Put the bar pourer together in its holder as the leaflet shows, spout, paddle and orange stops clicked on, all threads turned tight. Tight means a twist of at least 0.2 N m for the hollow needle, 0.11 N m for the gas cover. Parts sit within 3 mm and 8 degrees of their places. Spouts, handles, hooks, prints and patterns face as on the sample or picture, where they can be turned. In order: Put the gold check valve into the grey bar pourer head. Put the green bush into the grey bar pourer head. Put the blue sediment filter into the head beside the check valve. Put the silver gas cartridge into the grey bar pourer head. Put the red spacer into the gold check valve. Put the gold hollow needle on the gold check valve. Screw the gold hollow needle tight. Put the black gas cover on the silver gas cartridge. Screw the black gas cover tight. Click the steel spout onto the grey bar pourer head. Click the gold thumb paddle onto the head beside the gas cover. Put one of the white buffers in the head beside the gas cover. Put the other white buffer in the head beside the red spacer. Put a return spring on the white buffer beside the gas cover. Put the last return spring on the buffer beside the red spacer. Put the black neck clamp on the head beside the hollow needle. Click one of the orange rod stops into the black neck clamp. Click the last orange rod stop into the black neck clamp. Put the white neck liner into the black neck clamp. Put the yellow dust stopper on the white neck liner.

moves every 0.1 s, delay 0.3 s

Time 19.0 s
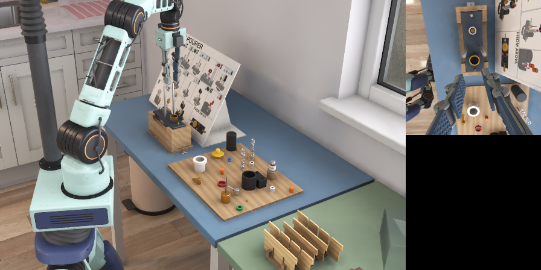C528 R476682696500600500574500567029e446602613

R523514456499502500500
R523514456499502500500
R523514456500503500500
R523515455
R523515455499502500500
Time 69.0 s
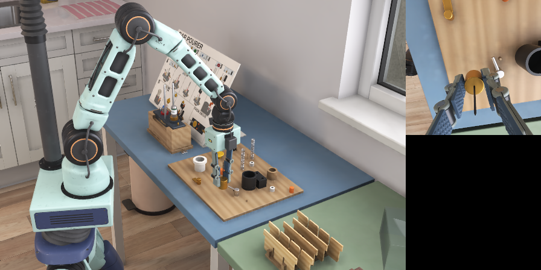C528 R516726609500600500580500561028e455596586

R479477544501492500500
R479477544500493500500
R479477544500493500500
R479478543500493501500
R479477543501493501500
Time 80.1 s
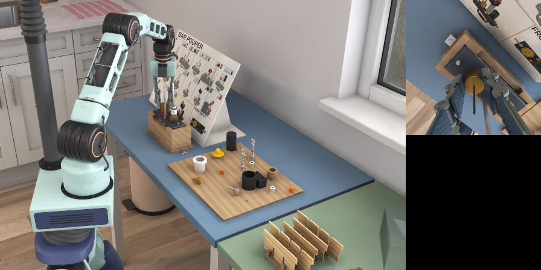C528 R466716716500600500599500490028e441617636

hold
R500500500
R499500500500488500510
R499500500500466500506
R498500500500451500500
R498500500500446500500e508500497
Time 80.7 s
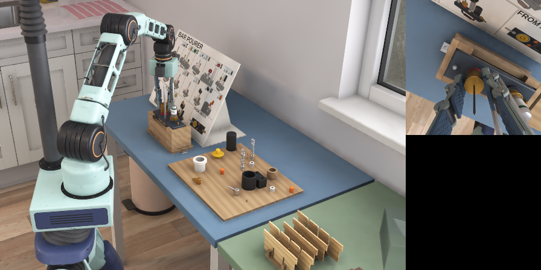C528 R466716716500600500596500472028e439618637

R498500499500445500500
R498500499500446500500
R499500498500446500500
R499500498501446499500
R499500499501470500485
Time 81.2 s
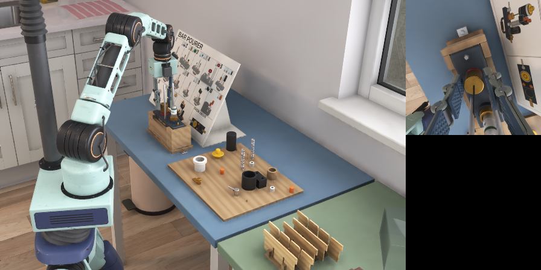C528 R465716716500600500579500562035e445618635

R500500501500514500500
R501500502499544500500
R501500502500554501500
R501500501500555501500
R502501501500555500500
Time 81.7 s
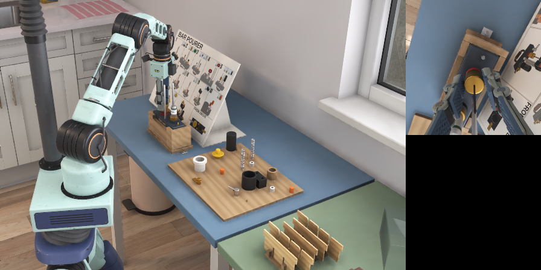C528 R465716716500600500552500586029e446618635

R502501501499555500500
R502501500499554501500
R501501500500530501510
R499501500500487500506
R498501500500456500500e506500498
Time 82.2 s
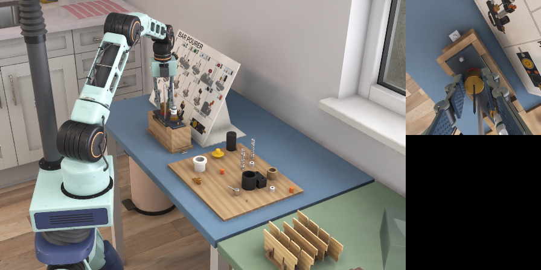C528 R466716716500600500600500510029e441617636

R498500500500446500500
R498499499501445500500
R499499499501446500500
R499499498500446500500
R499501498500446499500
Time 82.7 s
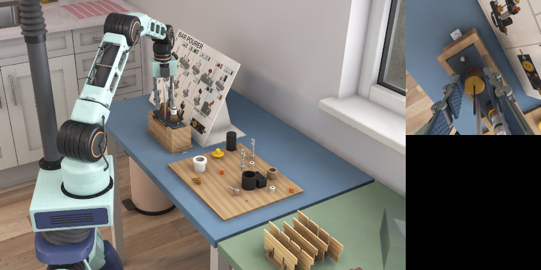C528 R465716716500600500590500544035e444617636

R500501499500470499485
R500500501500514500500
R500500502500544501500
R501500502500553501500
R502500501500554501500
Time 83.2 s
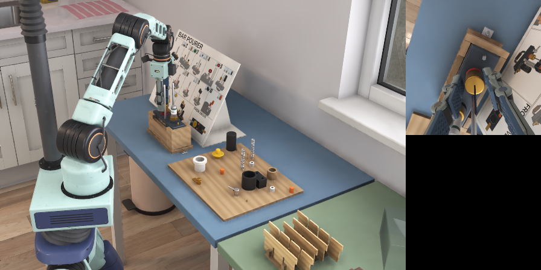C528 R465716716500600500533500595035e448618634

R502500501500554500500
R502500500499554500500
R502500500499555501500e486501506
R501500500500530501510
R499500500500486500506
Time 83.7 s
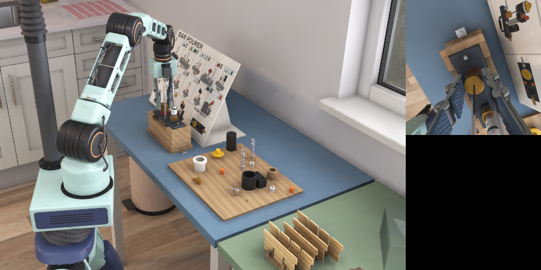C528 R466716716500600500598500520029e442617636

R498500500500456500500
R498500500500446499500
R498500499501445499500
R498500499500446500500
R499500498500446500500
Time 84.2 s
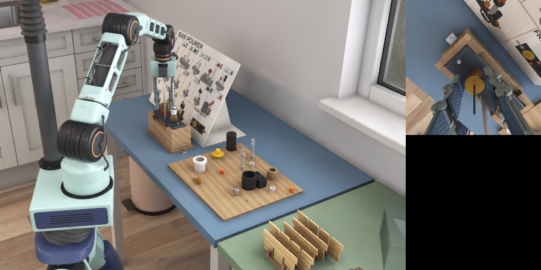C528 R465716716500600500599500514035e441617637

R499500499500446500500
R500499499500470500485
R501500500500514500500
R500501501500544500500
R500501502500553500500
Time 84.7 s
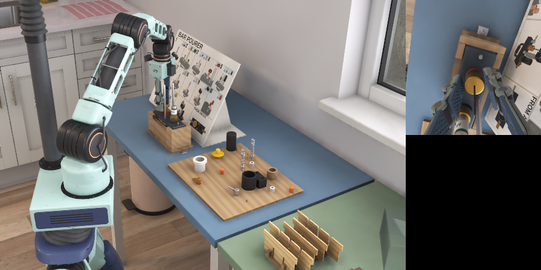C528 R465716716500600500533500594035e448618634

R501501502500555500500
R502501501500554501500
R502501501500555501500e486501505
R502501500500554501500
R501501500500530500510
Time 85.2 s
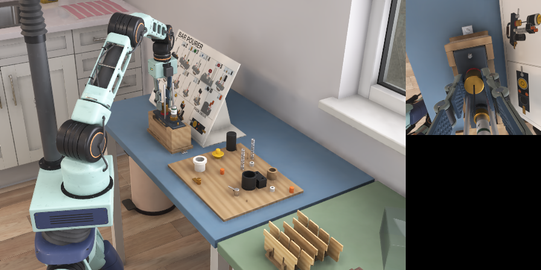C528 R465716716500600500587500549028e444617635

R500501500500486500506
R499500500500456500500
R499499500500447500500
R498500499500446500500
R498500499500446500500
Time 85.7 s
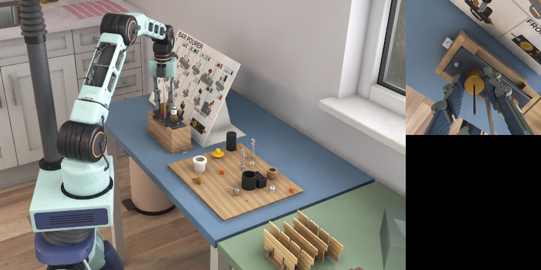C528 R465717716500600500600500496036e440618637

R498500499501445500500
R499500498501445500500
R500500499500471500485
R500500501500514500500
R500500502500544500500
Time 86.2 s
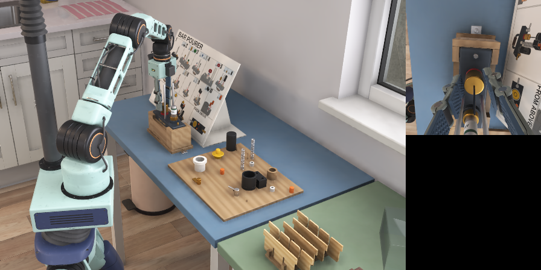C528 R465717716500600500556500583034e447618634

R501500501500554500500
R502500501500555501500
R502500501500555501500e486500506
R502500501499554501500
R502500500499553500500
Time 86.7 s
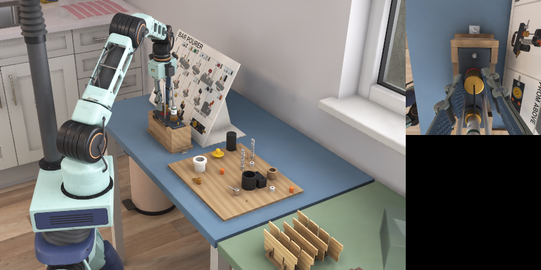C528 R465717716500600500575500566029e445618635

R501500500500542500500
R501500500500521500500
hold
hold
R500500500
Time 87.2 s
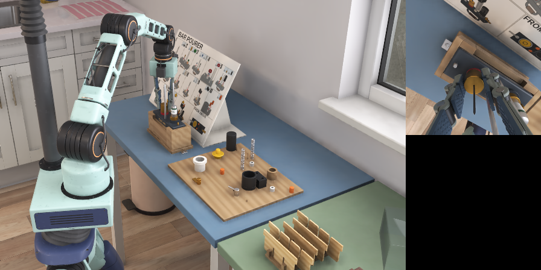C528 R466717716500600500597500476029e439618637

R500500500500496500510
R499500500500477500506
R498500500500456500500
R498500500500447500500
R498500499500446500500
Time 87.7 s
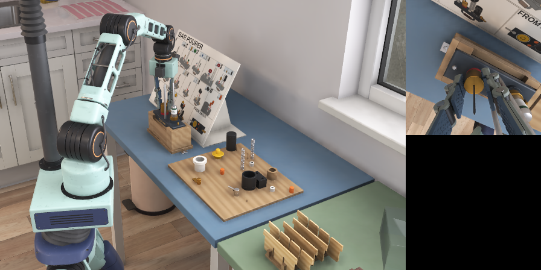C528 R466717716500600500596500474031e439618637

R498500499501446500500
R498500499501445500500
R499500498500445499500
R500500498500453499485
R500500500500491500500
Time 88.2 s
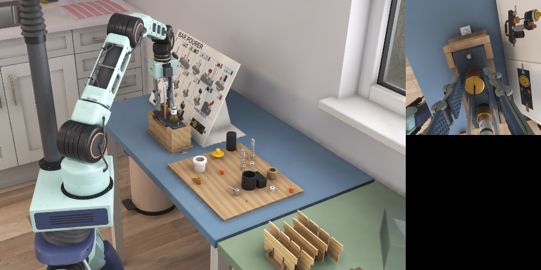C528 R465717716500600500572500569035e446618634

R500500501500532501500e490499504
R501500502500551501500
R501500502499555500500
R501500501499555501500
R502501501500554501500
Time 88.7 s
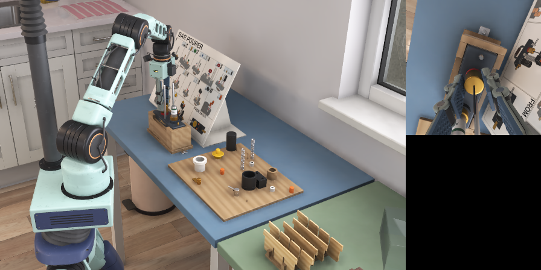C528 R465717716500600500552500585029e447618634

R502501500500554500500
R502501500500546500510
R500501500500509501506
R499501500500468500500
R499500499500449500500
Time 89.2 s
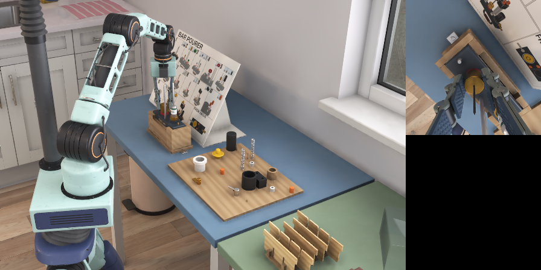C528 R466717716500600500600500500029e440618637

R498499499500445500500
R498499499500446499500
R498500499500446499500
R499500499500446500500e509500496
R500500499500454500485
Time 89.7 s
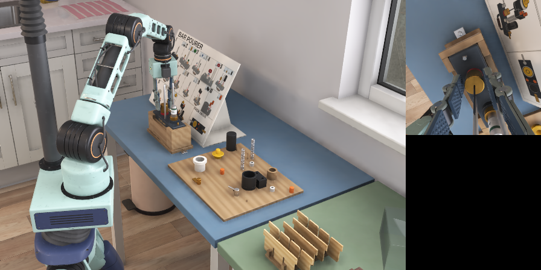C528 R465717716500600500590500544035e444618636

R500500500500491500500
R500500501500532500500
R500500502500551500500
R501500502500554501500
R502500501500555501500
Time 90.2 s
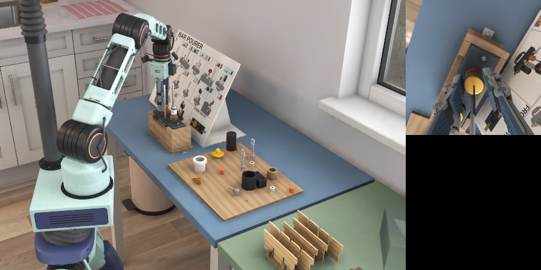C528 R465717716500600500537500593029e448618634

R502500501500555500500
R502500500500554500500
R502500500500551501500
R501500500500531501500
hold
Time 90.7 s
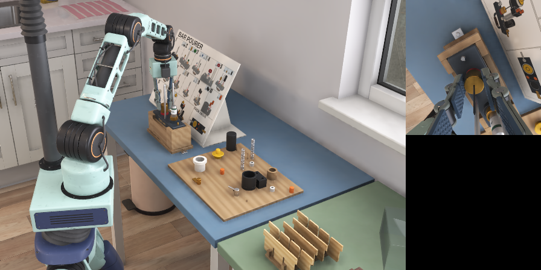C528 R466717716500600500600500510028e441618637

R500500500501502500500
hold
R500500500500500501500
hold
hold
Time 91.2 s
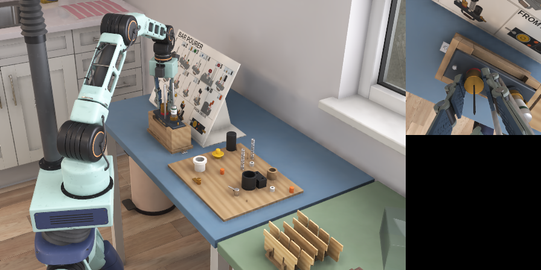C528 R466717716501600500596499472028e439618637

R499500500501477500510
R498500500501454500506
R499500500500446500500e509500497
R498500499500446500500
R497500499500446500500
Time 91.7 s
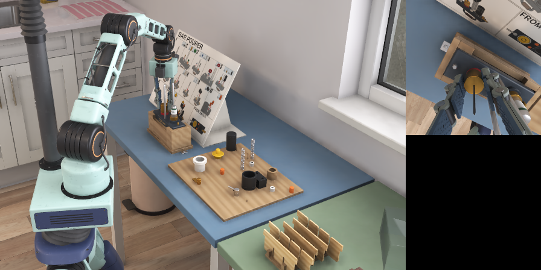C528 R466717716500600500599500485031e440618637

R499500498500446500500
R499500499500445500500
R499500499500454500485
R500500500500491500500
R501500501500532500500
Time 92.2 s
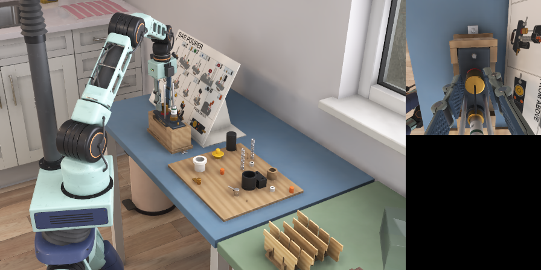C528 R465717716500600500564500577034e446618635

R501500502500551500500
R501500501500555500500
R501501501500555500500
R502501501500554501500
R502501500500554501500e487501506
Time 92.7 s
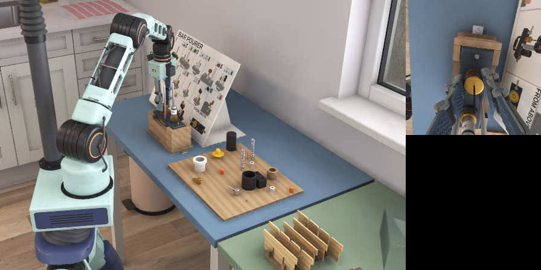C528 R465717716500600500575500566029e445617635

R502501500500551501500
R501501500500532501500
R500501500500511501500
hold
hold
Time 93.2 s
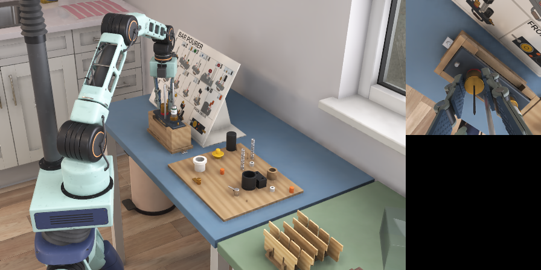C528 R466717716500600500597500476028e439618637

hold
R499501500500477501510
R498501500500454500506
R498500500500447500500
R498499500500446500500
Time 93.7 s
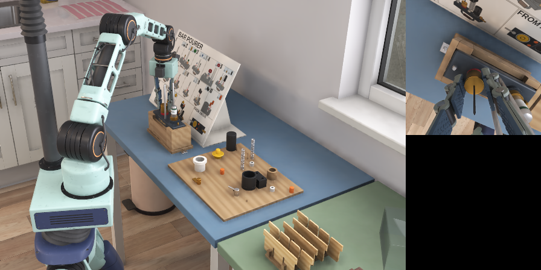C528 R466717716500600500597500476029e438618637

R499499499500445500500
R499500499500446500500
R499500498501446500500
R499500498501453500485
R500499500500491500500
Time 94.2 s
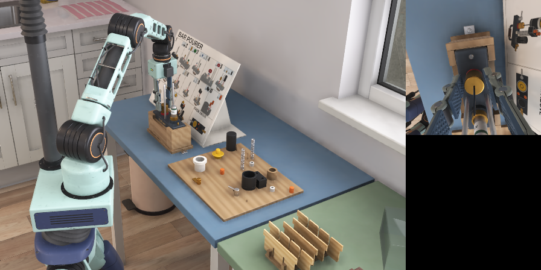C528 R465717716500600499572500569035e445618635

R500500502500532500500
R501500502500552500500e485499506
R501500501500555501500
R502501500499555501500
R502501500499552501500
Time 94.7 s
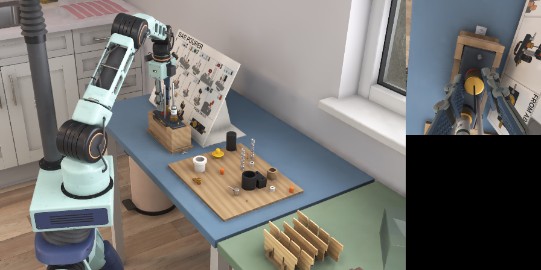C528 R465717716500600500560500580030e447618634

R501501500500541500500
R500501500500528500500
R500501500500521500500
R500501499500520500500
R500501499500520500500
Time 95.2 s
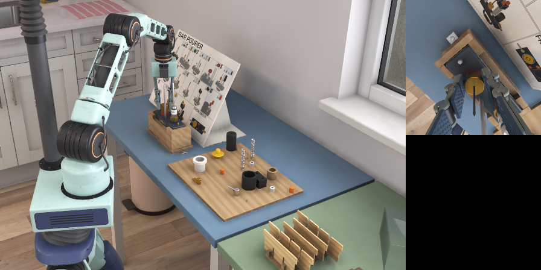C528 R466717717500600500600500506029e441618637

R499501499499518501500
R499501500499512501500
hold
hold
R499501500500501500510
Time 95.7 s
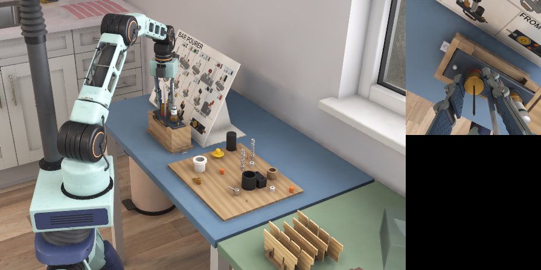C528 R466717716500600500596500473029e439618637

R499501500500501500506
hold
hold
hold
hold
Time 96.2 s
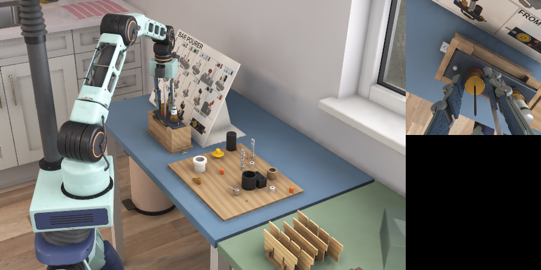C528 R466717716500600499596500471035e439618638

R500492500
R500482500501499500500
R500470500
R500461499
R500454499
R501450499
R502451499
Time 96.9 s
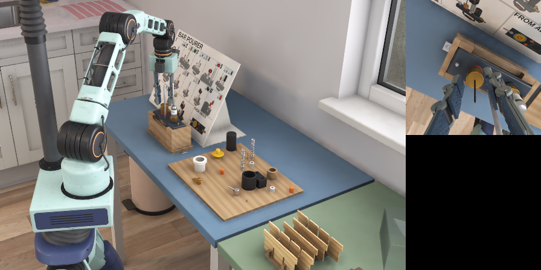C528 R466710716500600501596500472035e439616635

R504456498
R510466495500497500500
R518477490500495500510
R529491485499493500500
R537502481499490500500
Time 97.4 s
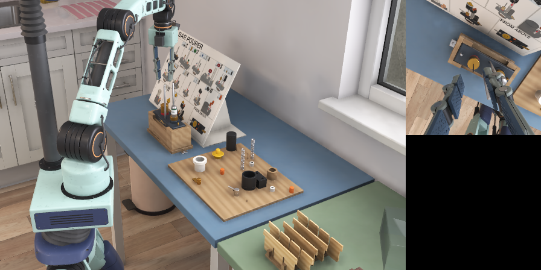C528 R467684716500600501596500472035e438612632

R542509479500489500500
R545510477500489500500
R545510477500488500500e516500493
R544511477500488500500e516502494
R544512477500488499500e519504493
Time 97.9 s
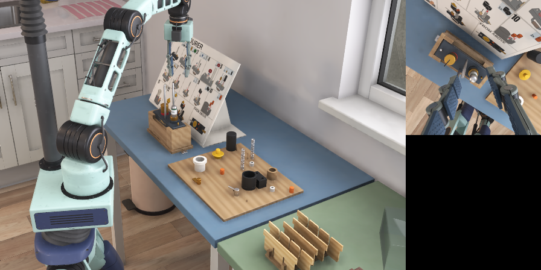C528 R483680708500600500599500487045e445611628

R546511477500489499500
R545510478500489499500
R544511477500488499500
R540515479500489499500
R535519482500491500500
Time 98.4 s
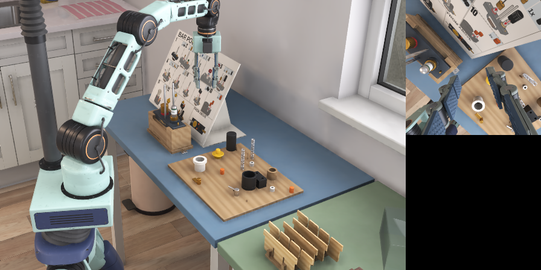C528 R510686694499600500599500511045e458614623

R525527487500494500500
R516535493500496499500
R507542497
R502545500
R500541500
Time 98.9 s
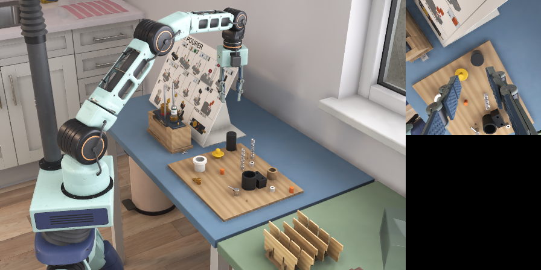C528 R528695685499600500596501527045e467619621

R500535500
R500525500
R500517500
R499508500
hold
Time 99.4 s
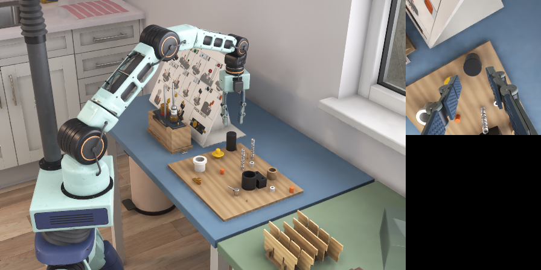C528 R530719684500600500596500529045e471624623

hold
hold
R500506499
R500513499
R501519499
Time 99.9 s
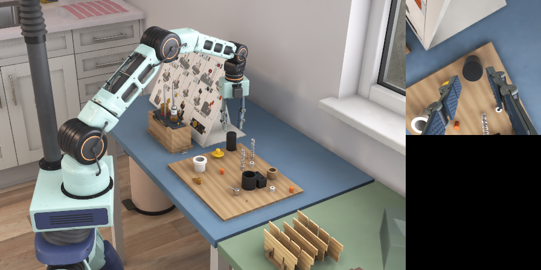C528 R530722684500600500596500529045e471624623

R501520500
R500517500
R500511500
R500505500
hold
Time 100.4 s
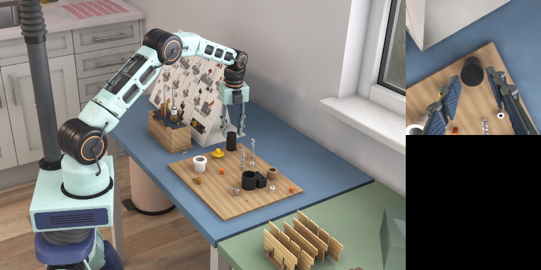C528 R530730683500600500596500529045e473627625

hold
R500500500500500500485
hold
hold
hold
hold
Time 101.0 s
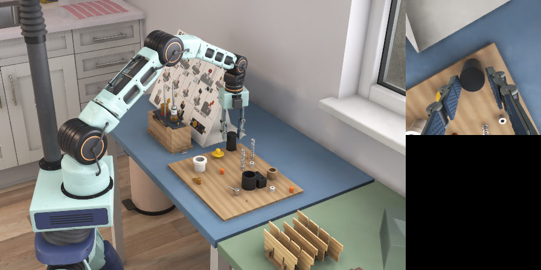C528 R530732683500600500596500529045e473628625

hold
R500499500500500500493
R500499500500500500504
hold
hold
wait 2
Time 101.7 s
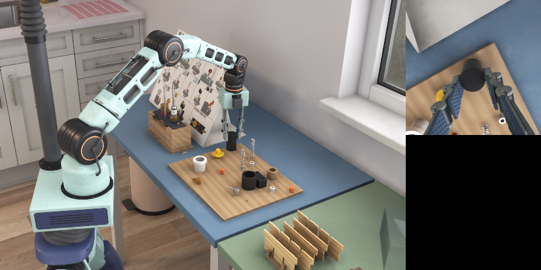C528 R530732683500600500596500529036e473628625

R500493500
R500483500
R500471500
R500462499
R500455499
R499451500
R496452501500498500500
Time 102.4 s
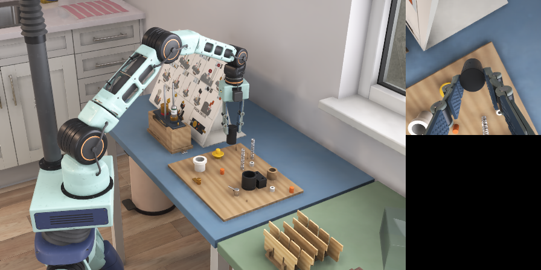C528 R530723683500600500596500529036e472625624

R491458502499496500500e489489499
R482466505499492500500e486488500
R473474508500487500500
R467483509500484500500
R465489510500483500500
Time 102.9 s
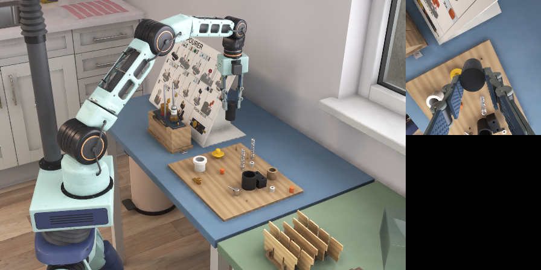C528 R526697684500600500594500535036e465617620

R465493510499483500500
R465493510500483501500
R464492510500483501500
R464492510500483500500
R464492510500482500500
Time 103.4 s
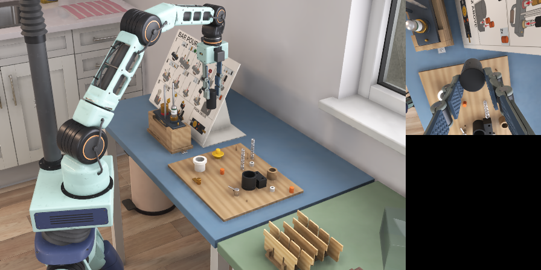C528 R509691689500600500580500560036e458610618

R464492510500482500500
R465493510500483500500
R465496510499483501500
R471503508500486501500
R478511506500490500500
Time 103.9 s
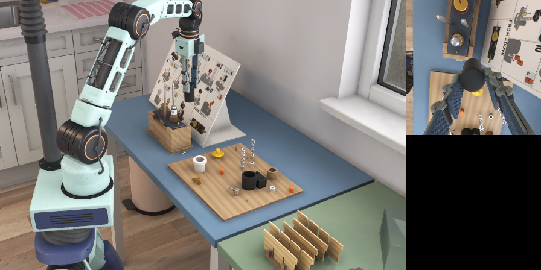C528 R489686694500600501555499583036e450605616

R488514503500494500500
R495513501
R500508501
hold
hold
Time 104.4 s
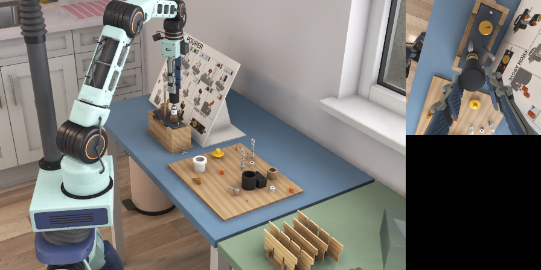C528 R477691698500600500538500593036e446604616

hold
R499506499
R499513499
R499520500
R500522500
R500519500
